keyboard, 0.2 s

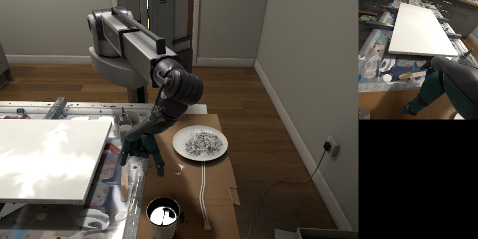R -91 484 478, 1 92 -40, -87 20 45, 65, tips 15 -10 122, 16 104 118, 6 36 87, -9 32 81, -19 33 74. Camera 556, 1 58 82, 100 -1 0

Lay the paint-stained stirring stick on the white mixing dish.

> f11 little 0 0 -1
